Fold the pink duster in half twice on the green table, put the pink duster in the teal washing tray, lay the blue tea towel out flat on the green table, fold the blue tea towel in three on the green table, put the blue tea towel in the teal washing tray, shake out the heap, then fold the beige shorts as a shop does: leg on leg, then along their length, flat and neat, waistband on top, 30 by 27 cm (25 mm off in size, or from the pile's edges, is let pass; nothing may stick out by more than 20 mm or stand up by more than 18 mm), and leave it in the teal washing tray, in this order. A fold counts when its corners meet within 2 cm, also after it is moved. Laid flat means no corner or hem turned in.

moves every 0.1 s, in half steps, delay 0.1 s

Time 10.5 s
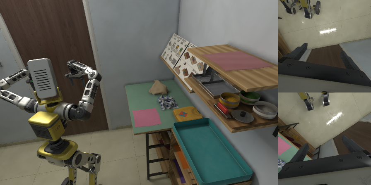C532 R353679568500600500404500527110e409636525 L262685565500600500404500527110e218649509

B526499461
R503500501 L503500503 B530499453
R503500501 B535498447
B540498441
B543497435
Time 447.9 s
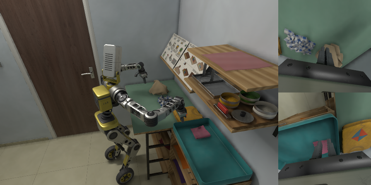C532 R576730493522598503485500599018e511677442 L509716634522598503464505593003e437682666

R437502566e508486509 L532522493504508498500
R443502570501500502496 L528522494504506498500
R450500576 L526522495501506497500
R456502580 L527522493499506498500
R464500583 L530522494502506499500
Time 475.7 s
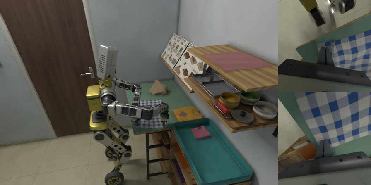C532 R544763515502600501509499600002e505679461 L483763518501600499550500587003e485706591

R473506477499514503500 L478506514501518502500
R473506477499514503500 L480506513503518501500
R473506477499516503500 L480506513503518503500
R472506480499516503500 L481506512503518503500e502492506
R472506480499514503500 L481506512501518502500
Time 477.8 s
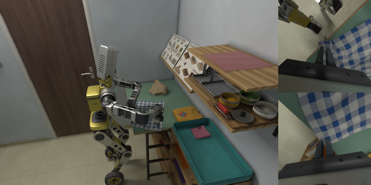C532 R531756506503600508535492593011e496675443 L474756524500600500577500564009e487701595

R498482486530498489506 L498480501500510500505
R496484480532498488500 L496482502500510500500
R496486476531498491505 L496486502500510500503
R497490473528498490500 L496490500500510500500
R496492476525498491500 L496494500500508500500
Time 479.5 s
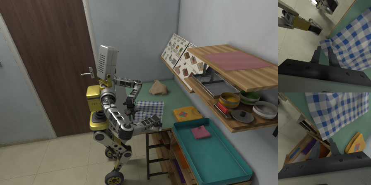C532 R530749496517585550527447580031e472680420 L473749524500600500585500552025e488698594

R509500500 L511500500 B495500500
R512500502 L513500501 B494500500
R514500503e517492508 L514500503 B493500500
R517500504e515492509 L517500504 B492500500
R520498502 L519500505 B490500500
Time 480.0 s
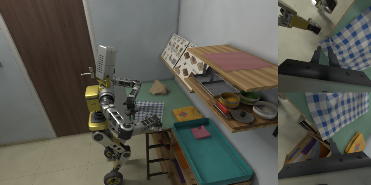C532 R529750496517585550527447580031e471680421 L473749524500600500585500552025e485697595

R521500504 L521500504 B489500500
R521500504 L521500504 B489500500
R524500505 L524500505 B488500500
R526500504 L526500504 B487500500
R528500503 L528500503 B486500500
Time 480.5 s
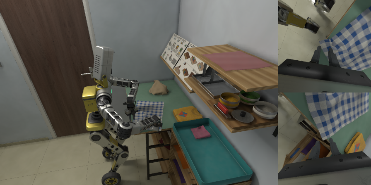C532 R530749496517585550527447580031e470680423 L473749524500600500585500552025e479697596

R528500505 L528500505 B486500500
R531502506 L531500506 B485500500
R531500506 L531500506 B485500501
R530498504 L533500505 B484500501
R533500505 L533500505 B484500500
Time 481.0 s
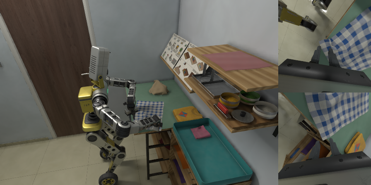C532 R530749497517585550527447580031e467680426 L473749524500600500585500553025e471696596

R533502505 L533500505 B483500500
R533500505 L533500505 B483500500
R534498507 L533500505 B483500500
R534500507 L533500505 B483500500
R533502505 L533500505 B483500500
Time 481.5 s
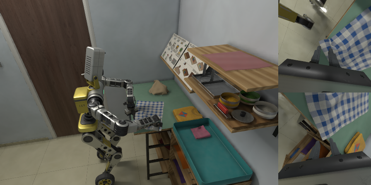C532 R530749497517585550527447580031e464682430 L473749524500600500585500553025e462695595

R532500504e519498524 L531500506e503486501 B484500500
R533498505 L531500506e503488497 B484500500
R533500505 L533500505 B484500500
R530502504 L530500504 B485500500
R528500505 L528500505 B486500500
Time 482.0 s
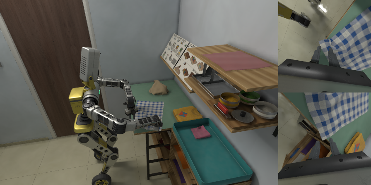C532 R530749497517585550527447580031e460683435 L473749524500600500585500553025e454693594

R529500507 L528500505 B486500500
R527500506 L526500504 B486500500
R524500505 L526500504 B487500500
R523500503 L524500505 B488500500
R523500503 L521500504 B489500500
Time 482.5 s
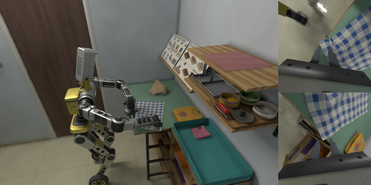C532 R530749497517585550527447580031e457685441 L473749524500600500585500552025e447693591

R519500503 L519500503 B490500500
R517500504 L517500504 B491500500
R516500502 L516500502 B493500501
R514500503 L513500501 B494500501
R512500502 L512500502 B495500500
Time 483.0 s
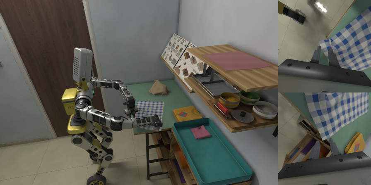C532 R530749497517585550527447580031e455686445 L473749524500600500585500553025e441692589

R508500503 L508500503 B495500499
R505500502 L505500502
R504500500 B498500500
hold
hold
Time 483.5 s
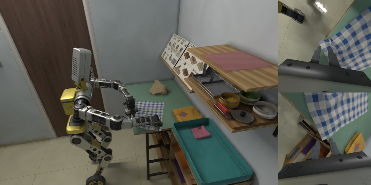C532 R530749497517585550527447580031e454687448 L473749524500600500585500553025e440692588

L500500500
hold
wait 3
R500498500e499502498 L500498500e500502500
Re498506496 Le501506502
Re500510496 Le503510501
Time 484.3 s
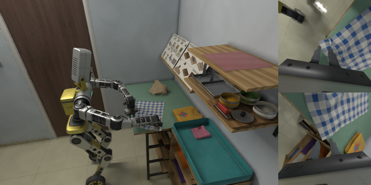C532 R530749497517585550527447580031e454687448 L473749524500600500585500553025e439692588

Re499512494 Le503514501
Re499514494 Le503514501
Re499516494 Le503516501
Re498520494 Le503518501
Re498522496 Le502520499
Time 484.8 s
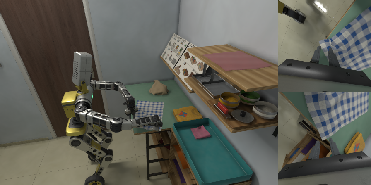C532 R530749497517585550527447580031e453691446 L473749524500600500585500553025e440696588

Re498520496 Le502518499
Re499520498 Le502518499
Re499522498 Le501522497
Re499520498 Le501518497
Re500518500 Le501516497
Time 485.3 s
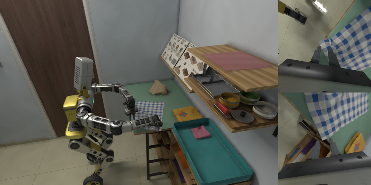C532 R530749497517585550527447580031e453697445 L473749524500600500585500553025e440702588

R500502500e500518500 L500502500e501516497
Re500514500 Le502514499
Re500510500 Le500508500
Re500508500 L500502500e500506500
hold
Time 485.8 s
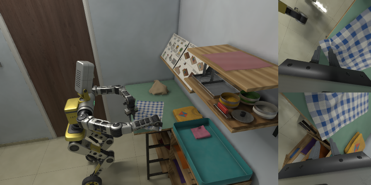C532 R530749497517585550527447580031e453701445 L473749524500600500585500553025e441705588

hold
L500500500
hold
hold
R499502498504500498500 L496502500501504493500
R500504496507500497500 L491502500503506488503
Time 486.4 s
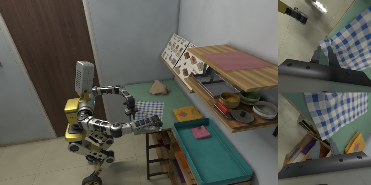C532 R530749497517585551527447580031e453701445 L473749524501600500585499552025e441705588

R499506494512500497500 L488500498507508482500
R499506494514498496503 L486500497508512477503
R500506491515498495500 L486502497508514473500
R501506493517498495500 L486502497509514470503
R501508493519500494500 L484502498510514472500
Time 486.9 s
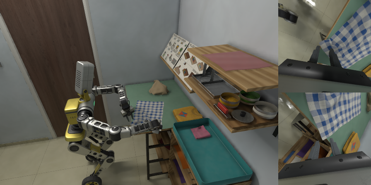C532 R530751495520577561524436573034e451705441 L469750523522597505588478542034e440704590

R500508491517500495504 L486502497510514472503
R500508491517500495500 L486504497509514470500
R503508492517498495500 L486504497509514470500
R502510495517498495500 L488504497510514472500
R502510495517500495500 L488506497508512473503e499486487
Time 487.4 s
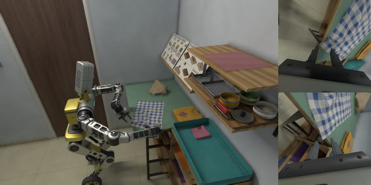C532 R530753493523565573520424562038e448711436 L466750523550586508582450528037e440701591

R503510492517500495500 L484508498507512471500e499486487
R503510492517498495504 L484510498509514470500
R504510494515498495500 L485514500509514470500
R504512494515500495500 L487516499509512470500
R502512495517500495500 L488516498509512470500
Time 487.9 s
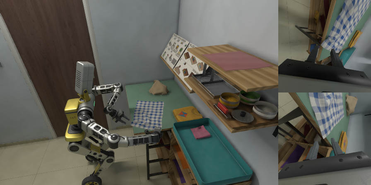C532 R531756491525551582515414549042e447718436 L461753522573568507567427514040e440699587

R502514495517500495500 L491518500509512470503
R504514498515498495500 L494520501507512471500
R503514503515498495503 L500520500507510471500
R505518511517500495500e501540523 L511526500506508469500
R509524520517502495500e503544532 L520528500502506469500
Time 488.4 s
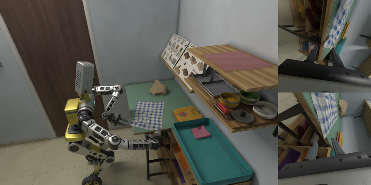C532 R532759491526536589511407535045e447725439 L460758522590544502544410501043e440700579

R510520533514500496500e509534540 L527520501499504472500e498526481
R513508540511500495500e512522543 L530512500499504478500e500530500
R513502540e511514536 L533506501502502488500e503530516
R510502537502500499497e508508529 L533502501e502524525
R508500529e507504521 L528500499500500500500e502512519
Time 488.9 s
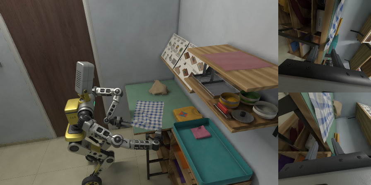C532 R535762500528526593507403525045e449733449 L468763522597526499526403500043e440707576

R506500519e506500513 L520500500
R502500510 L511500500
hold
R500500500
hold
hold
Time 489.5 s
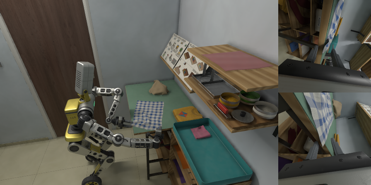C532 R536763504528526593507403525042e450734452 L472763522597526499526403500043e440708579

hold
R499500498500500500489 L498498501500500500487
R499500498500500500470 L498498501500500500468
R498500496 L498500501
R497498499500500500494 L498502501500500500495
R499502498 L498504501
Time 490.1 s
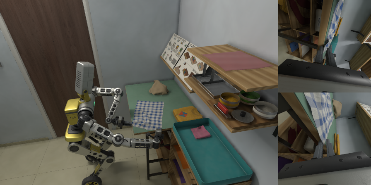C532 R536762503528526593507403525002e450734451 L472762522597526499526403500003e440708579

R501506497 L497504499500500500497
L497502499500500500503
hold
R499500498500500500495 L500502500500500500495
R499502498 L500502500
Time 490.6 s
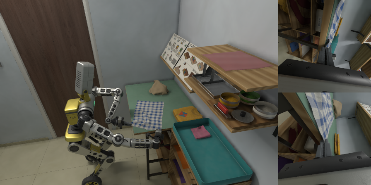C532 R536763503528526593507403525002e450734451 L471763522597526499526403500002e440709579

hold
hold
hold
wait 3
R500488504496500502500 L500488500501504506500
R499474507490502502500 L501474502500506511500
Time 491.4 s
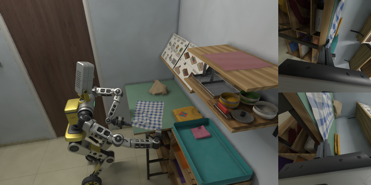C532 R536763503528526593508403525002e450734451 L471763522597526499526403500002e440709579

R500458511486504504500 L503458507499508513500
R500450511485506505500 L504450509498508516500
R501446506485510505500 L505446511490504511500
R499446498485512505500 L504446514477500503500e495470548
R498448494486514504500 L503450516470496500500e494480546
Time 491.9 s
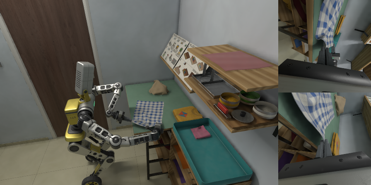C532 R536751505532539586513408537002e448728442 L472750524593536492537407503002e440699590

R497452493488516503500 L502454521468494501500
R494458492490516502500 L503458523469494498500
R492458491488514503500 L503458523469494498500
R490458491488514503500 L501458523467492499500
R490456491488516503500 L500458526467492499500
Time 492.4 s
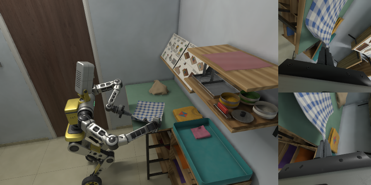C532 R534738503543550576521413545002e445718433 L472738530593533486536412533002e438697603

R489456490488516503500 L499458527469494498500
R485454491488516503500e490456482 L497454528470496500500e481494546
R482450493491518504500e488456481 L494450527477504501500e473482558
R475444493495520504500e485460480 L493446529486514504500e458472573
R467444495497520503500 L489444531493518503500
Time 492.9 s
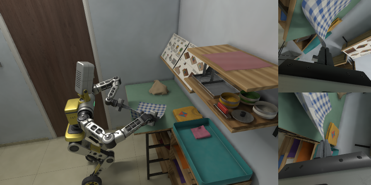C532 R530725500552557563531418549002e442707428 L471725538593529479536424554002e433695617

R463444494499520503500 L488444532493520505500
R458446494499518503500 L487446530495520504500
R456448495499518503500 L487448530495518504500
R456450493499518503500 L487450530495516504500
R454452494497518503500 L486452528495518504500
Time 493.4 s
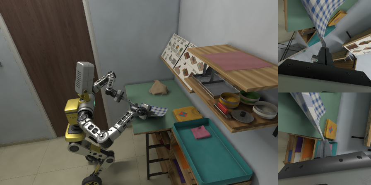C532 R519710499562559552541420543002e436699422 L468710546587531461548429551002e417689638

R454452494497518503500 L487452525495518504500e430482545
R454450494498516501500 L488450523495518504500e435484537
R453450492500516500500 L486450519496518506500
R455450491500518500500 L487450516497516503500
R455450491500518500500 L487450515497516503500
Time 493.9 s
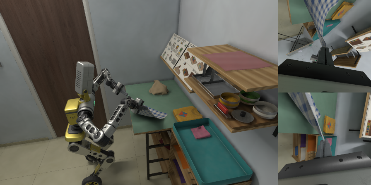C532 R506697497569560540548421537002e432693420 L464697552578533446559433545002e399685649

R453452492501516497500 L487452515499516503500
R450454491503516497500e485476496 L486452513499518503500
R450454489503516497500e486474497 L485454511499518503500
R450454491501516497500e489474500 L485454511498516501500
R450454491501516497500 L485454511500516500500
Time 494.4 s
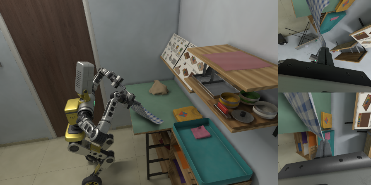C532 R492683494576558530551419528002e429687419 L460683556568533434567435536001e390684653

R450452491501516497500 L486454508501516502500
R452450490503516497500 L485454506499518503500
R454450489503518497500 L486452504499518503500e503492497
R455448491501518497500 L486448504501516502500
R457446492500514496500 L488444503500516500500
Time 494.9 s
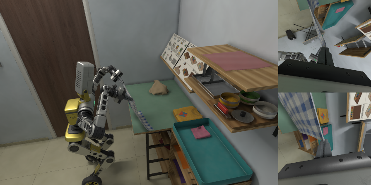C532 R479670492582555518552416518002e427679421 L457670558556534424572436525001e389684653

R462444493502512495500 L491444504500514500500
R465442494503512492500 L492442501500512500500
R465440494501512493500e486458517 L491440500500512500500
R469446494501512493500e478458514 L492446501500510500500
R474452496502510495500e474462511 L494452501500508500500
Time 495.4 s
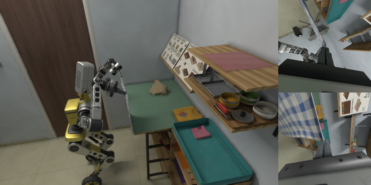C532 R469654490586550509549413511002e425669425 L454654558546534418575436516001e394680650

R481462497502508495500e482472510 L496462500500506500500
R486472497501506497500e491482508 L498472501500506500500
R493486499 L500486500
L500496500
hold
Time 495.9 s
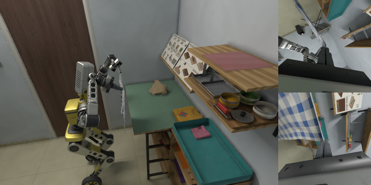C532 R465646489588547505547412508002e421662428 L453646559542534416576436512001e397676646

hold
hold
hold
R502500499
hold
